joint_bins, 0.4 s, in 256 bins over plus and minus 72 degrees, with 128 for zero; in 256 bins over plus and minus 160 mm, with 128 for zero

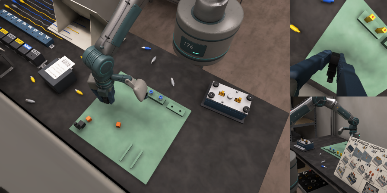R joints 13 51 75 0 52 -33, 688 -147 67, 2 0 -100, -35 94 -1, 21. Torso joints 220. Base. Camera 948 195 810, -41 -27 -87, -53 85 -1

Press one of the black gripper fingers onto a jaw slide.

116 110 158 128 117 111 0 128 128 128 128
